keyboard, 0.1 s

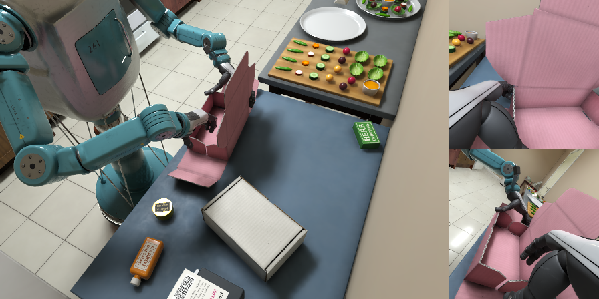R -109 679 594, 5 99 13, 67 -13 73, 61, tips 15 9 124, 21 84 125, 4 85 125. L -23 736 797, -27 63 -72, -96 -13 25, 96, tips 24 35 108, 21 -125 110, 4 -126 111. Base. Camera 790, -4 78 62, 100 5 0

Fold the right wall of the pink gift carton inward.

R> a7 s10 i1 e4 j2 L> thumb 0 2 -1
